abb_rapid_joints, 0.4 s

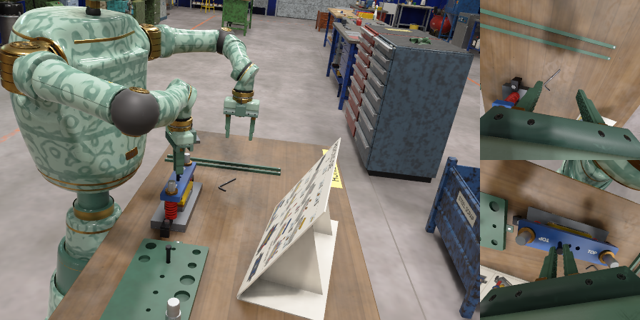R joints 90 14 -101 119 110 -98 91, 303 -7 140, 0 1 -100, -70 72 1, 12. L joints 94 62 -100 122 114 -97 14, 382 269 164, 1 -1 -100, 97 25 0, 66. Torso joints 421. Base. Camera 786 -957 663, -28 87 -42, 94 34 9
T_ROB_R: MoveAbsJ [89.6,14.3,-100.6,118.9,110.4,-97.6,91.2], vmax, fine, tool0;
T_ROB_R: g_MoveTo 12.5;
T_ROB_L: MoveAbsJ [94.0,62.2,-100.2,122.1,114.2,-96.8,14.0], vmax, fine, tool0;
T_ROB_L: g_MoveTo 65.6;
Set_torso [421.0];
Set_base [0.0,0.0,0.0];

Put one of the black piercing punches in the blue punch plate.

T_ROB_R: MoveAbsJ [88.2,14.2,-101.5,118.6,108.0,-97.0,91.3], vmax, fine, tool0;
T_ROB_R: g_MoveTo 0.0;
Set_base [0.1,0.0,0.0];
